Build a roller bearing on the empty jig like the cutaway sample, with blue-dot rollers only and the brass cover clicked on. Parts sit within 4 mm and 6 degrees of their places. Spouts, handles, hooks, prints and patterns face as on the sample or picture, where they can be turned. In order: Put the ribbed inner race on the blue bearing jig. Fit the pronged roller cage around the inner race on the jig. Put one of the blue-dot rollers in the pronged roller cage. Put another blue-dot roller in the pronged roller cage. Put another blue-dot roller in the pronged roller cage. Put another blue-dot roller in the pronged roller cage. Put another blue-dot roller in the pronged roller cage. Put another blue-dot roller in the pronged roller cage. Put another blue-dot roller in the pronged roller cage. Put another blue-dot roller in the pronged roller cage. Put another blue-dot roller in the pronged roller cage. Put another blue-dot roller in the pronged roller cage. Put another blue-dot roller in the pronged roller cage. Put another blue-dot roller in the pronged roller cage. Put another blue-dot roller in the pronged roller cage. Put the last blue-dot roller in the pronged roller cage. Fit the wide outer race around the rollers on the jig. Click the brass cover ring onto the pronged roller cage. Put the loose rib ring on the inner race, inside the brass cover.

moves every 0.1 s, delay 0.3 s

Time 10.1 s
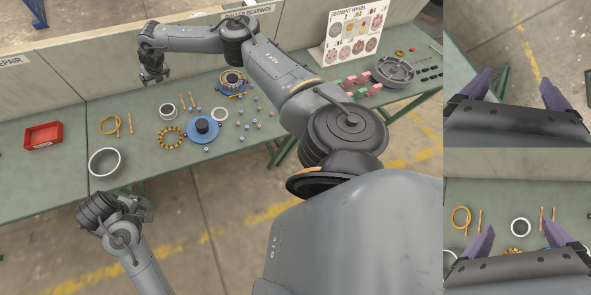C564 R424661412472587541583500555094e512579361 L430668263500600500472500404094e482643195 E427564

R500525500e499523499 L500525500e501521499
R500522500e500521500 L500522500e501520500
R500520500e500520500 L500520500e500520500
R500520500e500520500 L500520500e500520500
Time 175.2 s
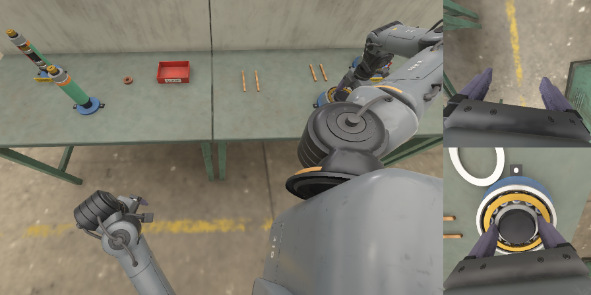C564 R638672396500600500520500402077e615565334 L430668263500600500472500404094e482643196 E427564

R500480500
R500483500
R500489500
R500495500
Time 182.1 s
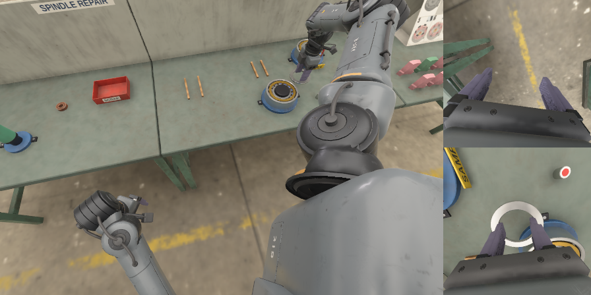C564 R595668429500600500520500402049e584564361 L430668263500600500472500404094e482643196 E427564

R464499467
R467502470
R472504474
R481505482
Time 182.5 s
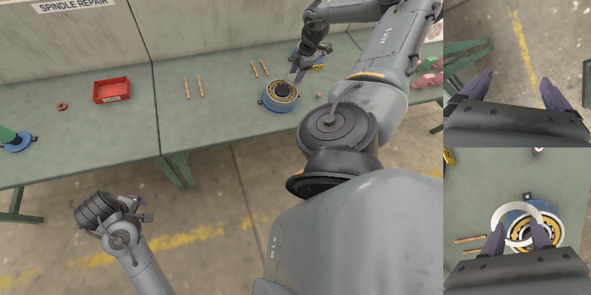C565 R582662416500600500520500402049e593553354 L430668263500600500472500404094e482643196 E427564

R489506490
R496504496
hold
hold
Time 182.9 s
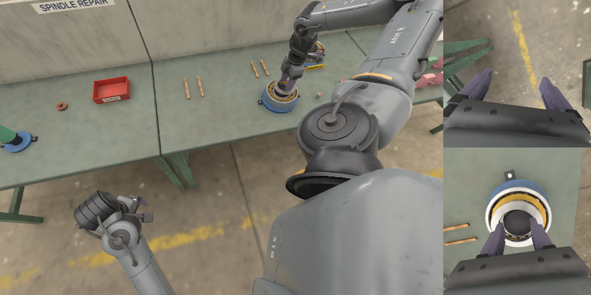C565 R572664406500600500520500402049e597551351 L430668263500600500472500404094e482643196 E427564

hold
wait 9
R499503500
R499507500
R499508500
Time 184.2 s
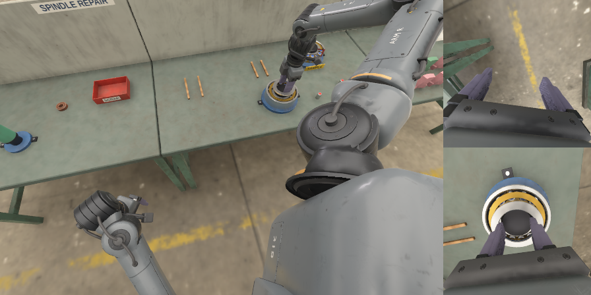C565 R571665406500600500520500402049e597551351 L430668263500600500472500404094e482643196 E427564

R500506501
R500503501
hold
R500499500500500500490
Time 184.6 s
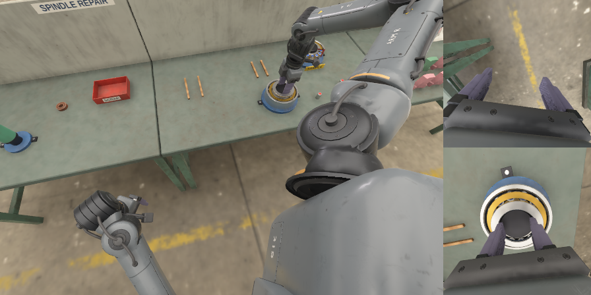C565 R571668406500600500520500402049e596552352 L430668263500600500472500404094e482643196 E427564

hold
hold
hold
hold
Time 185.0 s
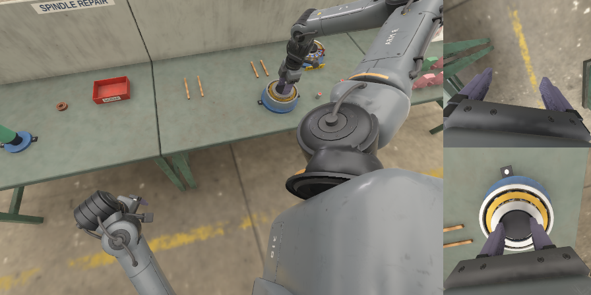C565 R570669406500600500520500402049e595553352 L430668263500600500472500404094e482643196 E427564

hold
R500495500
R500488499500500500540
R498478496500500500540e509492491
R495469490500500500540
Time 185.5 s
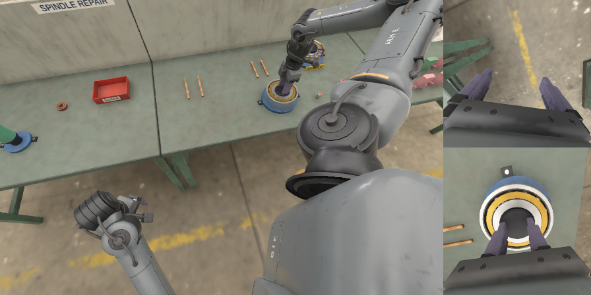C565 R571668406500600500520500402039e596553352 L430668263500600500472500404094e482643196 E427564

R492464483500500500540
R490464477500500500540
R489467476500500500540
R490471478499500500540
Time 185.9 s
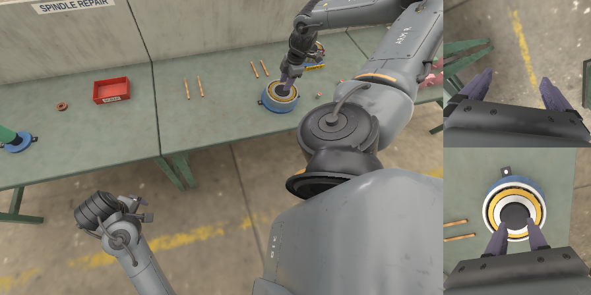C564 R569659404500600500520500402039e599549348 L430668263500600500472500404094e482643196 E427564

R492480485499500500540
R495488491499500500540
R498494496499500500540
R500499499500500500530
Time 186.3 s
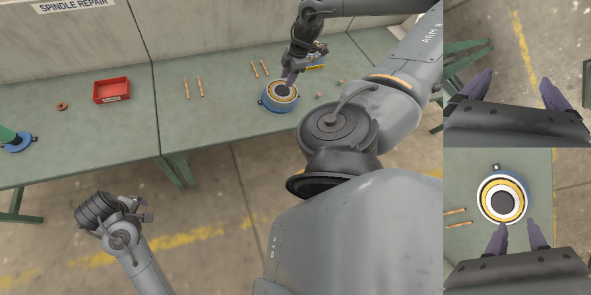C565 R565644394500600501520501402039e604541340 L430668263500600500472500404094e482643196 E427564

R500500500
hold
hold
hold
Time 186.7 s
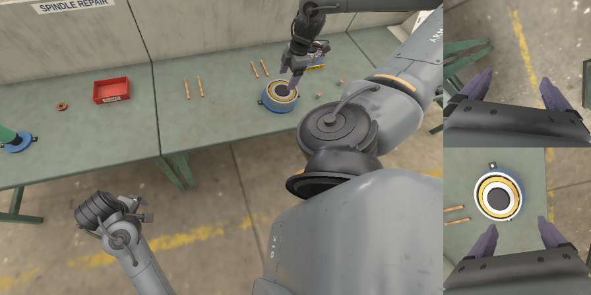C564 R564641391500600500520500402080e605540339 L430668263500600500472500404094e482643196 E427564

hold
hold
hold
hold
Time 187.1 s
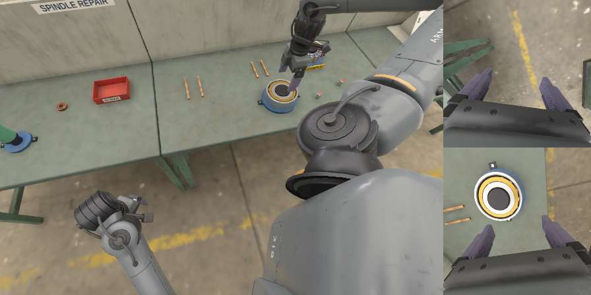C564 R564641391500600500520500402093e605540338 L430668263500600500472500404094e482643196 E427564

hold
hold
hold
hold
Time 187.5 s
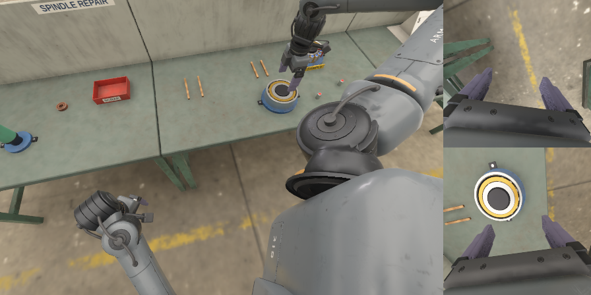C564 R564641391500600500520500402093e605540338 L430668263500600500472500404094e482643196 E427564

done
